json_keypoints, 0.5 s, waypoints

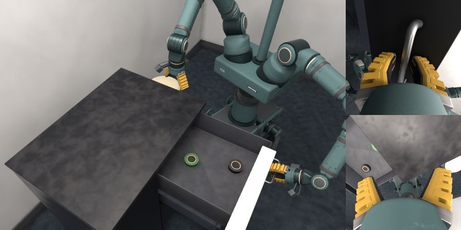R 572 -70 402, 3 -1 -100, -6 -100 1, 83. L 413 435 103, 30 -86 -42, 14 -40 91, 31. Camera 1143 607 1146, -43 -53 -74, -77 64 -1
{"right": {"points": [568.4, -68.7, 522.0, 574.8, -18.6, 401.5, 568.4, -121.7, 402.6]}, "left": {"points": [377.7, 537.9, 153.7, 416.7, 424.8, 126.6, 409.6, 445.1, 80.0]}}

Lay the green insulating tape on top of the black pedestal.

{"right": {"points": [562.5, 20.3, 433.3, 584.6, 66.6, 313.2, 563.3, -34.1, 314.6]}, "left": {"points": [375.1, 545.4, 157.9, 414.4, 432.8, 129.7, 407.3, 452.8, 84.4]}}
